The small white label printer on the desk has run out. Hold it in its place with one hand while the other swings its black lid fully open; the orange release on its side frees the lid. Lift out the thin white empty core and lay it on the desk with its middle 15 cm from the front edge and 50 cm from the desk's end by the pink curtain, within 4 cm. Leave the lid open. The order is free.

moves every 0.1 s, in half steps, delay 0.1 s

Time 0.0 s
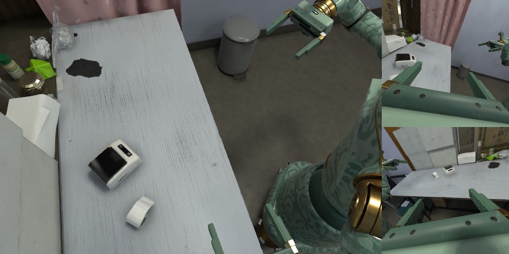C563 R567630386423535446443502582110e656655447 L527630268470521593595496532110e583678210

hold
R483498493500502500500 L486502509501496496500
R455496479500504502500 L462506525500490490500
R429496467500508502500 L439510541501484486500
R410496462500510502500 L422512552502478482500
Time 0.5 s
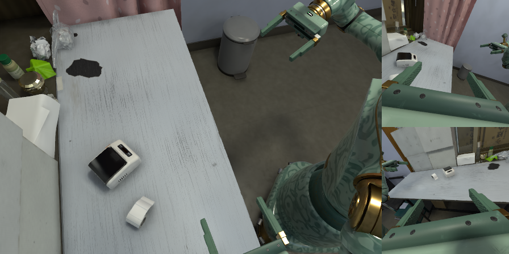C563 R561629383422534447445502583110e650656447 L522631272466523591593491536110e581678210

R402498458500510502500 L416514554500476480500
R401500456499510504500 L415516556500474480500
R401504454499510504500 L415516556502474480500e442466503
R403508456500510502500 L415514556502474480500
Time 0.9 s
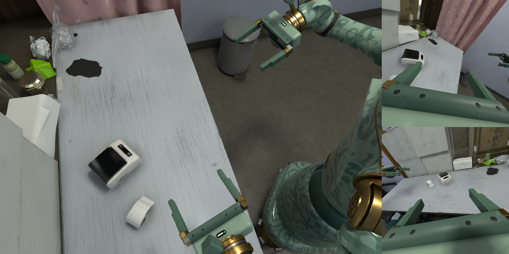C563 R539629374418532453451502587110e627656441 L504634284455529585583478552110e571671209

R401512456500508502500 L413512556502472478500
R403512456499508504500 L415510556503470476500e431434509
R403512456499508504500 L425506546502468472500e432430515
R403512456497508504500 L438500533502464468500e436436522
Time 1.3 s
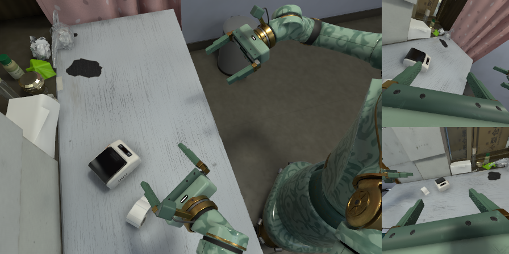C563 R517631365415531457456502590110e609656430 L485638297445538575565463566110e556659210

R403512456497510504500 L452494517502460468500e443450529
R402512458499510504500 L466488507500460467500e448466536
R403510456499508504500 L477484502501460465500
R403510456500508502500 L484482499503460466500
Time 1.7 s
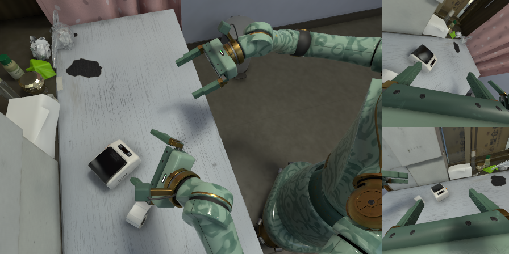C563 R495634356412529462461503592110e596656415 L475637301438553558533451581110e544648217

R412512462500508502500 L489482496502462468500
R429510467499508504500 L493484496502468472500
R455504481e480482459 L496488499500478480500
R483500493
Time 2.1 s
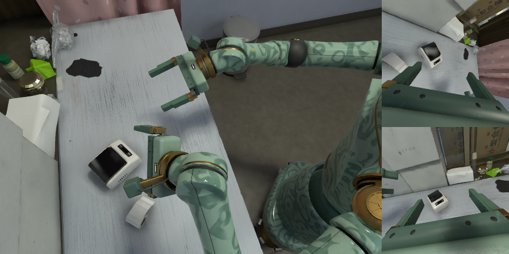C563 R478637348410528466465503594110e586651398 L473634300438567542499446584110e535642226

L502496500
hold
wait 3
R500496500
hold
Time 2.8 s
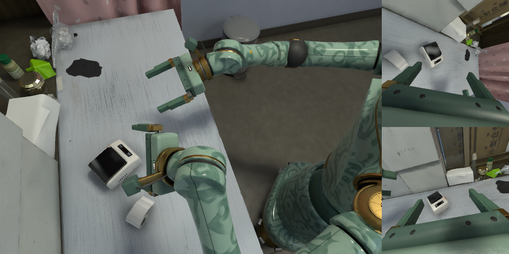C563 R477637347410527466466503594110e585650397 L473633300439568540496447584110e533640228

R502496500
hold
hold
R500500500 L500500498
R500512500e497510504 L500510500e498506498
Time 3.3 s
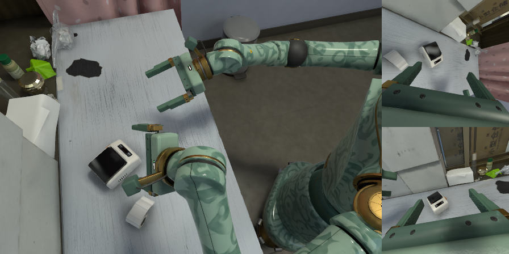C563 R477636348410527466466503594110e585650397 L473633300439568540496447584110e533640227

R500528500500500498500e492528509 L498526502e495518495
R497542504e487546512 L498542502500500498500e493530493
R496552501e487556514 L498552502e494538491
R500554500498500500500e489560514 L500554500500500500500e494542491
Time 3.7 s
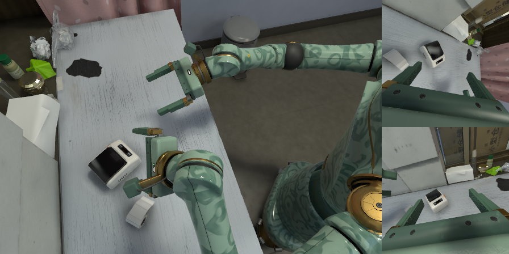C563 R476643348410528466466503594110e584656398 L472639300439569540496447585110e533644226

R502548498e489558512 L502548500e493542493
R502540498e487552512 L502540500e493538495
R500536500e485548511 L502536500e493536496
R500536500e485548511 L502538498e493536495
